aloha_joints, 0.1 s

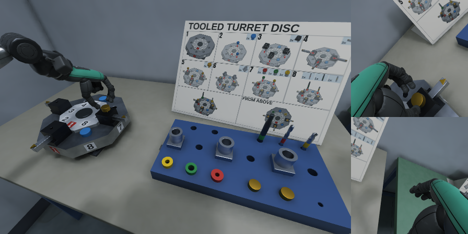R joints 116 87 -56 118 84 -112 48, 372 -401 306, 0 1 -100, 90 -43 0, 96, tips 15 -12 123, 21 106 124, 4 106 125, -13 107 122, -28 104 102. L joints 89 95 -69 115 92 -63 5, 469 387 114, 1 0 -100, -96 27 -1, 31, tips 15 -25 124, 24 -70 125, 6 -71 125, -10 -40 66, -22 -39 59. Torso joints 219. Base. Head 17 32. Camera 153 26 383, 72 25 -65, 29 -96 -5
[1.551, 1.659, -1.203, 2.002, 1.610, -1.091, 0.087, 0.32, 0.015, -0.025, 0.124, 0.024, -0.070, 0.125, 0.006, -0.071, 0.125, -0.010, -0.040, 0.066, -0.022, -0.039, 0.059, 2.019, 1.521, -0.974, 2.060, 1.466, -1.961, 0.841, 1.00, 0.015, -0.012, 0.123, 0.021, 0.106, 0.124, 0.004, 0.106, 0.125, -0.013, 0.107, 0.122, -0.028, 0.104, 0.102, 0.219, 0.000, 0.000, 0.000, 0.300, 0.555]

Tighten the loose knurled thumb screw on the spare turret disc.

[1.546, 1.660, -1.208, 2.004, 1.607, -1.081, 0.087, 0.35, 0.015, -0.023, 0.124, 0.024, -0.071, 0.125, 0.006, -0.072, 0.125, -0.010, -0.040, 0.066, -0.021, -0.039, 0.060, 2.019, 1.521, -0.974, 2.060, 1.465, -1.961, 0.841, 1.00, 0.015, -0.012, 0.123, 0.021, 0.106, 0.124, 0.004, 0.106, 0.125, -0.013, 0.107, 0.122, -0.028, 0.104, 0.102, 0.219, 0.000, 0.000, 0.000, 0.299, 0.555]
